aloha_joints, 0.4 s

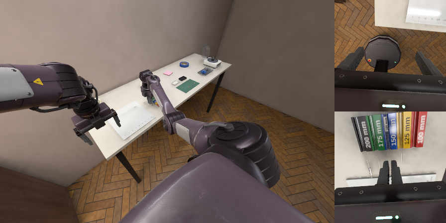R joints 48 14 17 52 -18 -102 -95, 640 -419 39, 0 0 -100, -100 0 0, 4. L joints 141 -11 -136 89 -32 50 -163, 475 -66 196, 0 0 -100, 0 -100 0, 110. Torso joints 716. Camera 113 -61 588, 48 -50 -72, -72 -70 0
[2.462, -0.197, -2.367, 1.552, -0.550, 0.881, -2.851, 1.00, 0.842, 0.247, 0.300, 0.908, -0.310, -1.776, -1.652, 0.04, 0.716]

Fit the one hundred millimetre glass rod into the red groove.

[2.461, -0.197, -2.367, 1.552, -0.550, 0.881, -2.851, 1.00, 0.725, 0.218, 0.409, 1.141, -0.356, -1.898, -1.682, 0.00, 0.716]
